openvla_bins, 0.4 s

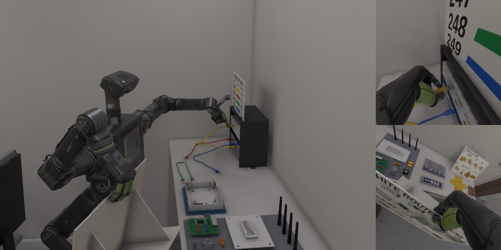R -199 196 1095, -24 89 38, 93 33 -17, 0, tips 16 35 124, 26 48 125, 5 48 124, -13 48 122, -28 48 109. L 233 0 2273, 56 77 31, 12 29 -95, 2, tips 16 -34 124, 16 -58 125, 6 -45 63, -10 -43 56, -22 -42 51. Base. Camera 905, -2 -95 -32

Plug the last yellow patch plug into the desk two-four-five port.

128 128 128 128 128 128 0 128 128 128 128 127 127 128 128 128 128 127 127 128 128 128 132 128 127 128 129 129 1 129 118 123 130 139 122 128 128 128 128 128 128 128 128 128 128 128 128
